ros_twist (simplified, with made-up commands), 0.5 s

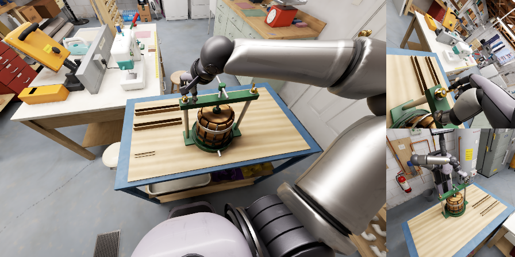R 468 -59 1173, 0 0 -100, 91 40 0, 33, tips 13 8 104, 14 72 106, 6 37 62, -8 33 55. Base. Head -10 56. Camera 121 -13 1488, 55 -10 -83, -17 -98 0

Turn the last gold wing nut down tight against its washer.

twist: {linear: {x: -0.059, y: -0.028, z: 0.000}, angular: {x: 0.01, y: 0.00, z: 0.25}}
gripper: {position: 0.034}
thumb: {thumb_x: 0.000, thumb_y: 0.000, thumb_z: 0.000}
index: {index_x: -0.003, index_y: -0.002, index_z: 0.000}
middle: {middle_x: 0.000, middle_y: 0.000, middle_z: 0.000}
ring: {ring_x: 0.000, ring_y: 0.000, ring_z: 0.000}
cmd_vel: {linear: {x: 0.000, y: 0.000}, angular: {z: 0.000}}
head: {pan: 0.00, tilt: 0.00}
